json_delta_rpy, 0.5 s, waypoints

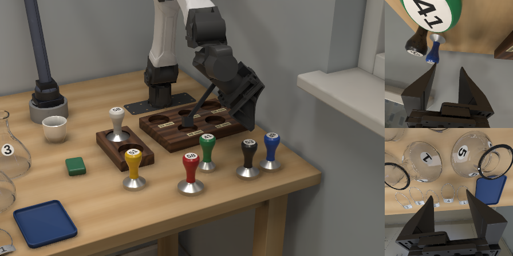R 398 -301 920, -1 -2 -100, -7 100 -2, 75. L 434 340 901, 25 67 -70, -95 32 -3, 54. Camera 1532 -407 1568, -78 43 -46, 48 88 1

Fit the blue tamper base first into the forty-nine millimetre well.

{"left": {"position": {"x": 51.4, "y": 15.7, "z": -22.8}, "rotation": {"roll": -8.6, "pitch": 4.7, "yaw": 5.6}}}
